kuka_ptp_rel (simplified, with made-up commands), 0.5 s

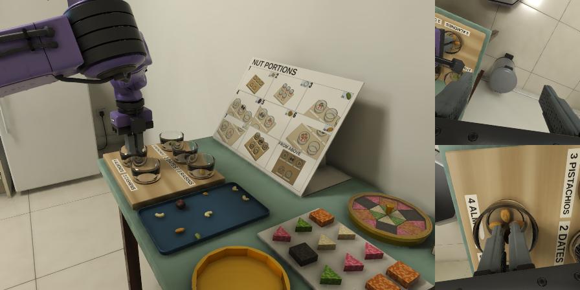R joints 108 27 61 98 81 81 -44, 498 -89 46, 1 0 -100, 100 -9 1, 11. L joints 154 13 38 88 3 -95 65, 491 109 303, 0 0 -100, 0 100 0, 94. Torso joints 683. Base. Camera 138 -781 413, 63 66 -41, 73 -68 3

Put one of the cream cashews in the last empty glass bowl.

R: PTP_REL {A1 0.11, A2 0.03, A3 0.03, A4 0.02, A5 0.04, A6 0.10, A7 -0.07}
R: GRIP(17.1)
